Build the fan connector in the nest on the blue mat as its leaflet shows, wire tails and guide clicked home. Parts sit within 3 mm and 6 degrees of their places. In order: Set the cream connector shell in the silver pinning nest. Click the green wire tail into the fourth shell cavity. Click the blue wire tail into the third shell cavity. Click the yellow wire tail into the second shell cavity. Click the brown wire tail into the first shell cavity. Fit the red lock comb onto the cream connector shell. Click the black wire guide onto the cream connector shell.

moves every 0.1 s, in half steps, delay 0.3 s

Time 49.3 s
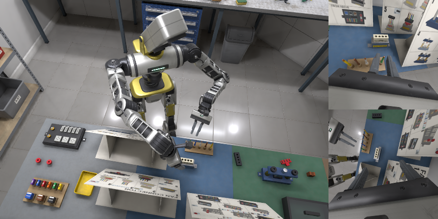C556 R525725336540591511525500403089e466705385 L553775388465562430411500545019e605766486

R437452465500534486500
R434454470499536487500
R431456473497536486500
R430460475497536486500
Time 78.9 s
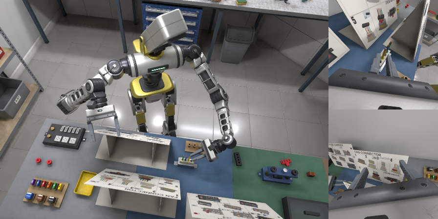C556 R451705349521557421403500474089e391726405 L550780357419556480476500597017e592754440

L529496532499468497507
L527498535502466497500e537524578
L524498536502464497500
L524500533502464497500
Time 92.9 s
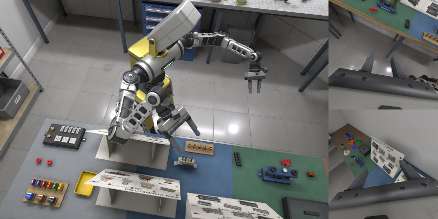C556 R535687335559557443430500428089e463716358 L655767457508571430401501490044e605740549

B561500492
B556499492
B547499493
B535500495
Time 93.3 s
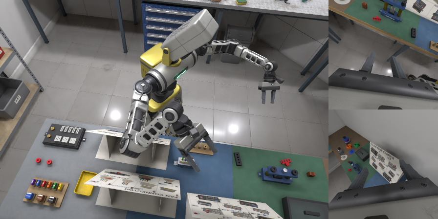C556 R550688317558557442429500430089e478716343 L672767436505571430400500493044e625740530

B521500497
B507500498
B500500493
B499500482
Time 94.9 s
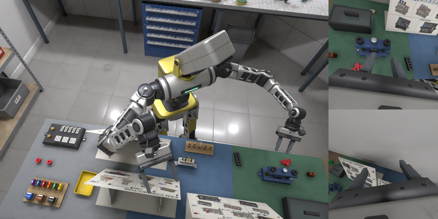C556 R504688298528557423406500466089e448716351 L664767356476571434406500534044e659740461

B503500438
B503500446
B503500456
L502500501 B502500466
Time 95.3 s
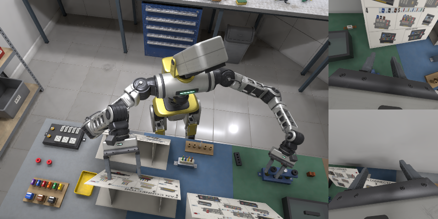C556 R472688306511557419401500487089e430716370 L641767328462571441416500554044e660741431

R503500499 B501500478
B500500490
L503500503
R503500499
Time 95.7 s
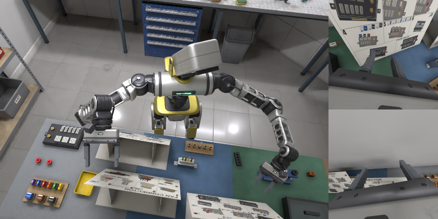C556 R453688315499557418400500501089e420716384 L624767313454571447424500565044e657740413

hold
hold
hold
hold
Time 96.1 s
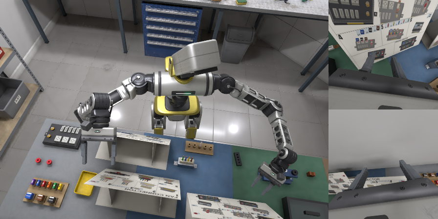C556 R452688316498557418400500503089e420716386 L623767312453571448425500566044e656740411

L514500510503494497500
L529500522509486492500
L554498542514480490500
L576500557516476488500
L591500566518474489500
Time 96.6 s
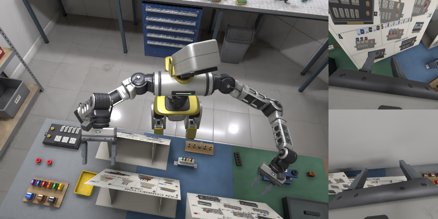C556 R452688316498557418400500503089e420716385 L623767312455572448424500565044e657740412

L592502568520474489500
L591506566520472489500
L589510563522472490500
L588514561524472491500
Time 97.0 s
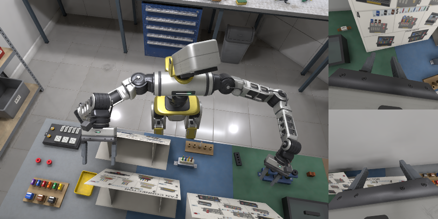C556 R452688316498557418400500503089e420716385 L641767325472582450413500549044e663724426

L587520556523472493500
L585528551523472493500
L582534546525472495500
L579542541525472495500
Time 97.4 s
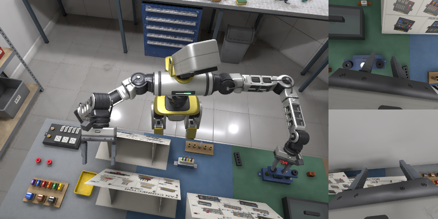C556 R452688316498557418400500503089e420716386 L657769337485590459405500533044e664712432

L577548536524472497500
L577558530524470497500
L573566527523470499500
L567574521523472501500
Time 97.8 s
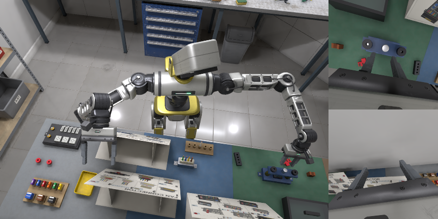C556 R452688316498557418400500503089e420716386 L675776347496596473401499512044e664711432

L558574516523474501500
L537564507518480502500
L520544502515486500500
L510522501
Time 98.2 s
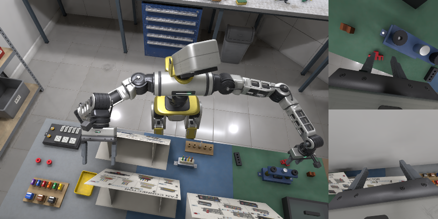C556 R452688316498557418400500503089e420716385 L691789353500599489400499491044e663727425

L504506501503498499500
hold
hold
L494510505
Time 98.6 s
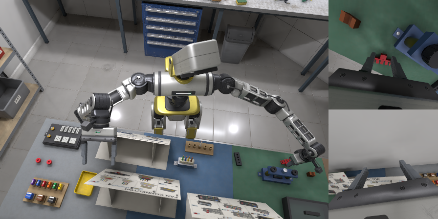C556 R452688316498557418400500503089e420716385 L696799354500600500402500479044e659736416

L488522511
L490534512
L496538507498498499500
L497530501
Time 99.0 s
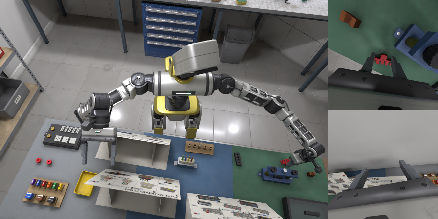C556 R452688316498557418400500503089e420716385 L696800355500600500402500479044e659736416

L498516499500500500500
L500506500
hold
hold
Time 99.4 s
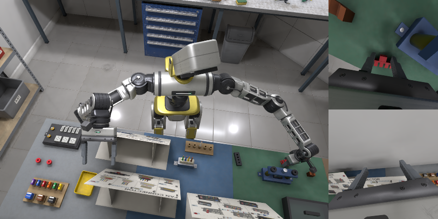C556 R452688316498557418400500503089e420716385 L694807357500600500402500478044e659738418

L500500500500500500460
L500500500500500500460
L500500500500500500473
hold
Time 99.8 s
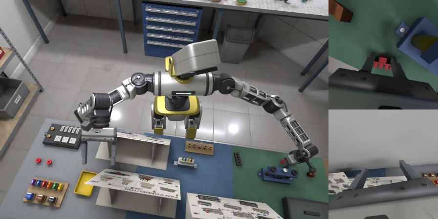C556 R452688316498557418400500503089e420716385 L694808357500600500402500479044e659738418

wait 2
L500478500
L498456499500502500500
L484434497500510500500
L466426496498520499500
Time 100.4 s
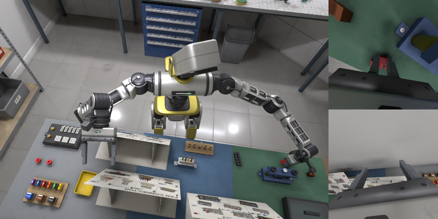C556 R452688316498557418400500503089e420716385 L694808357500600500402500479018e659738418

L439428494497526501500
L416436495497528501500
L401446495497526501500
L395456495496526501500
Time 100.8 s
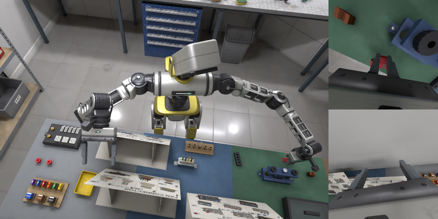C556 R452688316498557418400500503089e420716385 L690794356501600499401501488018e662729424

L391464493495526503500
L390470495495526503500
L389474495495526503500
L388478497495526503500
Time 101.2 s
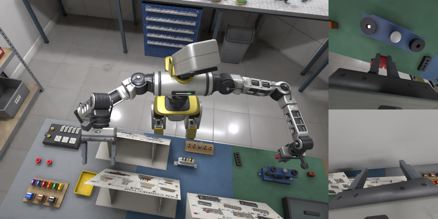C556 R452688316498557418400500503089e420716385 L669783355501600496400501508018e664720429

L387482499495526503500
L387486501495528503500
L387490500494530505500
L386492502494532505500
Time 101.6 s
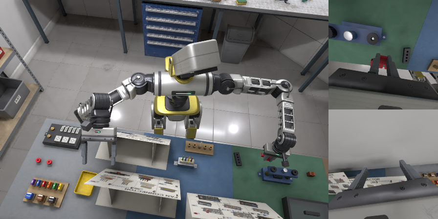C556 R452688316498557418400500503089e420716385 L648778354499600493403500525018e664720428

L385496506495534503500
L387498507495536503500
L391502508497536503500
L394506511497538503500
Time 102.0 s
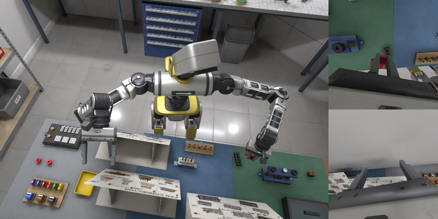C556 R452688316498557418400500503089e420716385 L624775354495599490411500545018e662730422

L402508513497538503500
L410508514499538504500
L418510514499540504500e466526456
L424512514499540504500e471510458
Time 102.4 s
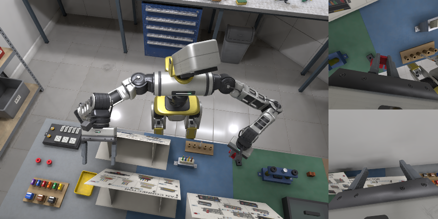C556 R452688316498557418400500503089e420716385 L600776356490599489426501568018e655743410

L433512515499538502500e473510460
L437514514499538502500
L443514516499540502500
L447514515500540500500e472506468
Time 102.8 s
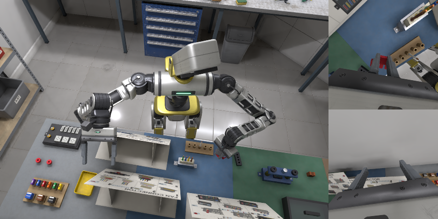C556 R452688316498557418400500503089e420716386 L580778360485599492452500588018e646749398

L454514515500538500500e477494468
L458514514500538500500e477498472
L462514515501538498500
L464514514501538498500
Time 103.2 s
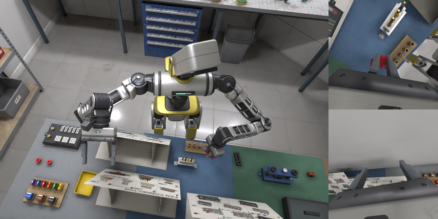C556 R452688316498557418400500503089e420716385 L570781362483598496476500597018e641751393

L469514513501538498500
L472512514501538498500
L475512513499540497500
L476512511499540497500
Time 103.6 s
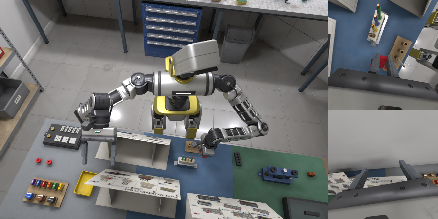C556 R452688316498557418400500503089e420716385 L561784366484599501504500600018e635752387

L478512510499538497500e484486478
L480512511499538497500e486480477
L484510512499538497500
L484510510499538497500
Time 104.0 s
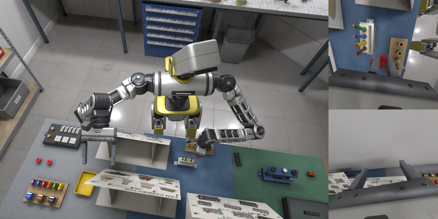C556 R452688316498557418400500503089e420716385 L556787368487599505533500595018e630753383

L487510509497538497500
L487510507497538497500
L489508507497538497500
L490508505497538497500
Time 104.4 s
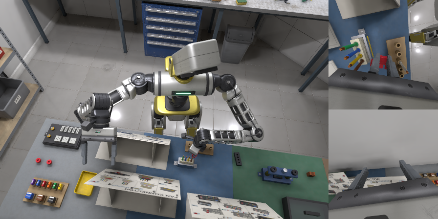C556 R452688316498557418400500503089e420716386 L552789370490599507558500582018e626750379

L492508504497538497500
L492506504497538497500
L493504502496540499500
L493504502496540499500
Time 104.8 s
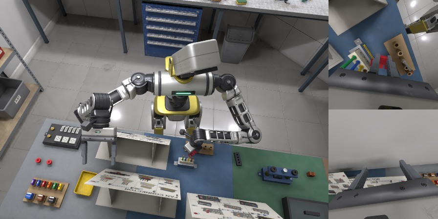C556 R452688316498557418400500503089e420716386 L549791372495600507578500562018e623750376

L494504500496538499500
L494504500496538499500
L496502499496538501500
L496500499496538501500
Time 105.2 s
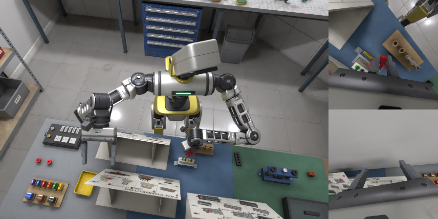C556 R452688316498557418400500503089e420716386 L548792372499600505594500533018e619748374

L497500497496538499500
L497500497496536499500
L497500497497530501500
L499498497497524501500
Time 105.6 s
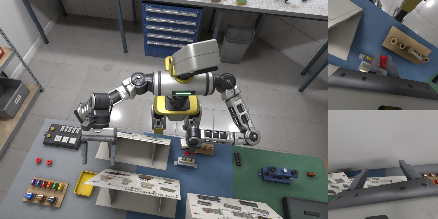C556 R452688316498557418400500503089e420716386 L547793372499600502600500509018e619747373

hold
L500500500500504500500
hold
L500500500
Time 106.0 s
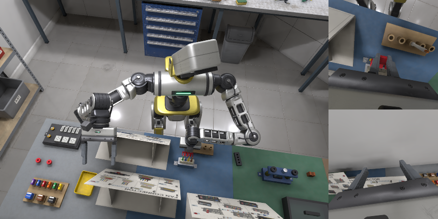C556 R452688316498557418400500503089e420716386 L546793372500600500599500486018e618745371

hold
L499502496
L497504491
L497506491
L497506491
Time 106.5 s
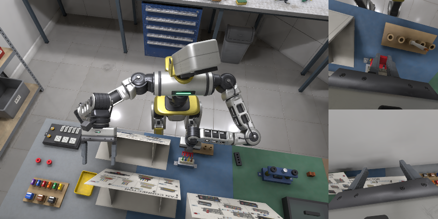C556 R452688316498557418400500503089e420716386 L546793372500600500599500484018e618745371

L497504491
L497502489
L497500489
L497498489
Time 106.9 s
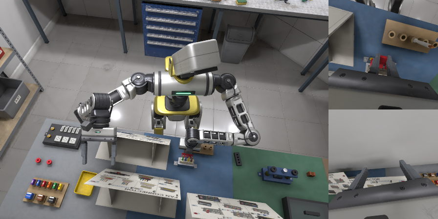C556 R452688316498557418400500503089e420716386 L546794369500600500599500485018e618745371

L497498489
L498500487
L500500487
L499500489
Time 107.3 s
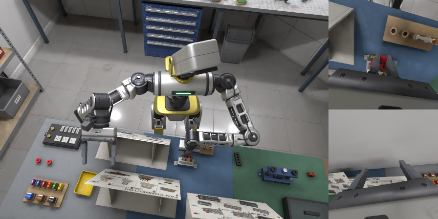C556 R452688316498557418400500503089e420716386 L545794367500600500599500484018e617744371

L499500489
L497500489
L499500491
L498500493
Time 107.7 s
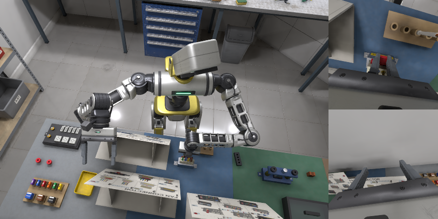C556 R452688316498557418400500503089e420716386 L545794365500600500599500484018e617744370

L500500494
L500500494500500500500
hold
hold
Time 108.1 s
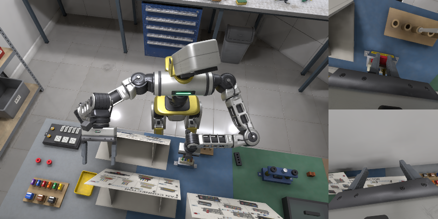C556 R452688316498557418400500503089e420716386 L545794363500600501599500485018e616744370

L499500496
L499500497498500499515
hold
hold
hold
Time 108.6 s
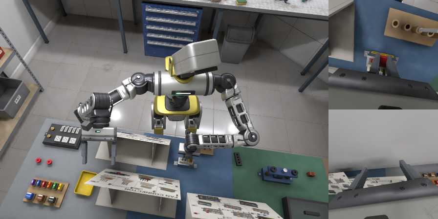C556 R452688316498557418400500503089e420716386 L545794363500600501599500485018e616744370

hold
hold
L501480498
L501460498
L500448500
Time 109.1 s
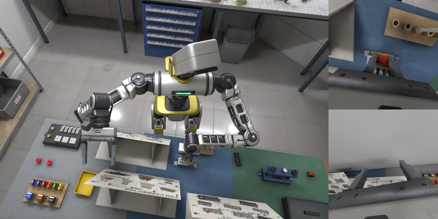C556 R452688316498557418400500503089e420716386 L545794363500600501599500485033e616744370

L503448503
L515454507504492499500e515462492
L530468511509482499500e529466501
L542476513511472499500
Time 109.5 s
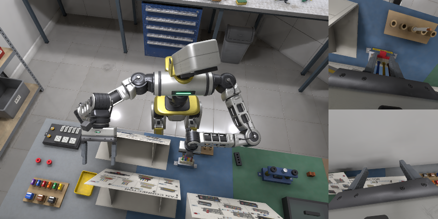C556 R452688316498557418400500503089e420716386 L545784363500600500599500485033e616739368

L548478513513468500519
L549480511515466500500
L546484508516464501500
L543486503516464503500
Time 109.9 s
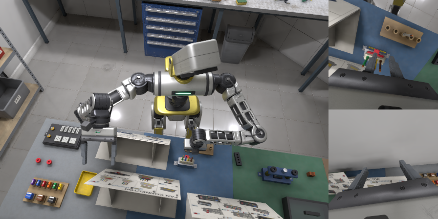C556 R452688316498557418400500503089e420716386 L553778365500600507600500503051e624734370

L540486500513464504500
L537488497513464504500
L532490491513464504500
L529492486513464504500
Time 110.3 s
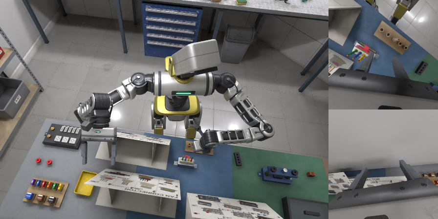C556 R452688316498557418400500503089e420716386 L561775366495598517597500526052e631734374

L528494486513464506500
L524494482512466508500
L524494478512466508500
L520496475510464509500
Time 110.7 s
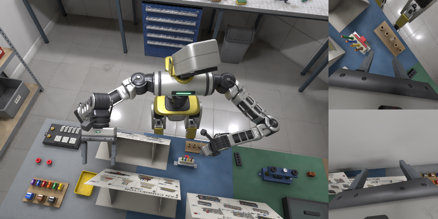C556 R452688316498557418400500503089e420716386 L568773364486596524586500551052e639733380

L519498472510464509500
L518498470510464509500
L516498467509464511500
L517498465507464513500
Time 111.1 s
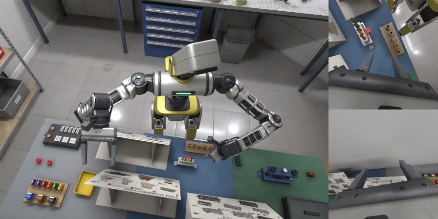C556 R452688316498557418400500503089e420716386 L573772360473593526570500571052e644733386

L516500463507464513500
L514500462507464513500
L512500460505464512500
L514500456503464511500
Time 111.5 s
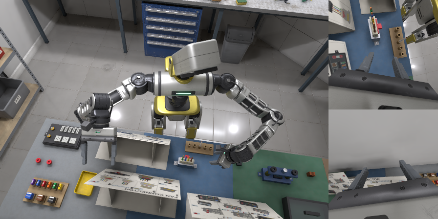C556 R452688316498557418400500503089e420716386 L576771352459588523549500587052e648733391

L514502456504464514500
L514502454502464513500
L515502452502464513500
L515502452500464513500
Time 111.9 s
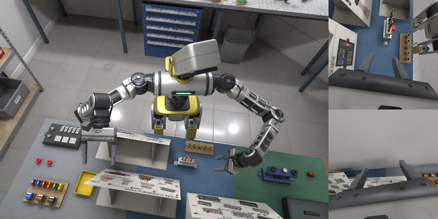C556 R452688316498557418400500503089e420716386 L579771344446583513524500597052e650734394

L517502453500464513500
L519504453498464514500
L519502452498464514500
L521502452496464513500
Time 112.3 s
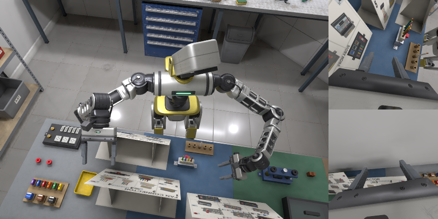C556 R452688316498557418400500503089e420716386 L582772334437577499498500600052e652735397

L521500452496464513500
L524502457496464511500
L523500461495466511500
L517500472495472509500
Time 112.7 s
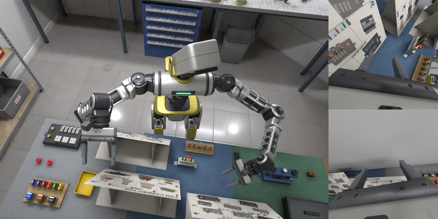C556 R452688316498557418400500503089e420716386 L587772322432569477468500595052e653736401

L512498483496478507500
L504500493
L501500498499496502500
hold
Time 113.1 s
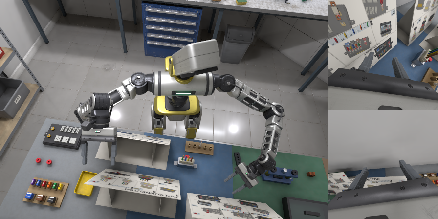C556 R452688316498557418400500503089e420716386 L591772316433564462451500587052e655736403

hold
B499500501
B491500510
B477499525
R503498505 L503498505 B462499543
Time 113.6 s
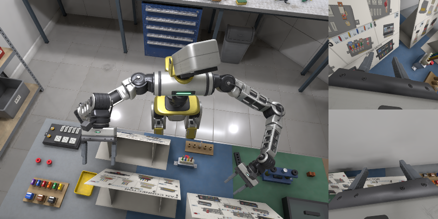C556 R452688316498557418400500503089e420716386 L591772316434563459447499585052e655736405

R504496508 B450498555
L503498503 B444497561
R502498501 B445497561
B452497554
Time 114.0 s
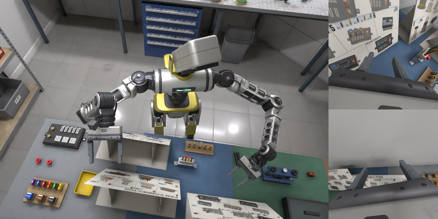C556 R460688319503558418400500496089e423716386 L599773328437563455442499581052e657736421

B463498541
R498504496 B479499524
R496504495 L498502496
R497504493 L497504493
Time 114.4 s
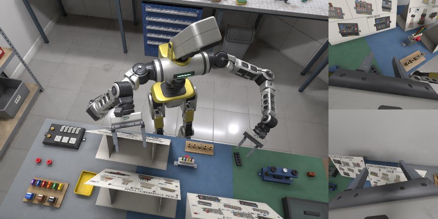C556 R481688332518557420402500479089e433716390 L617772365445563445429500570052e657736466

hold
hold
hold
hold
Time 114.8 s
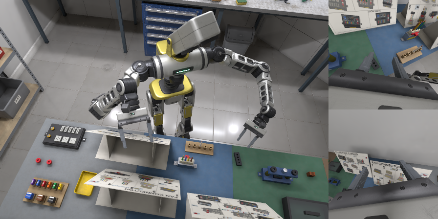C556 R485688334521557421403500474089e435716392 L619772373448563442426499567052e656736477

hold
L501506498501492498500
L502514497501484498500
L504526493504476498500
